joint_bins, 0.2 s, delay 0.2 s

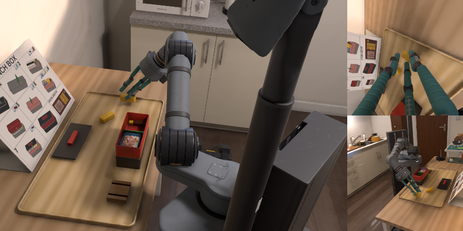R joints -13 62 53 63 21 78 85, 679 -213 885, 51 37 -78, 18 -93 -32, 31. Torso joints 666. Base. Camera -215 601 1672, 50 -63 -59, -75 -66 7

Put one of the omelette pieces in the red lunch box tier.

108 154 105 158 130 126 119 55 128 128 128 128
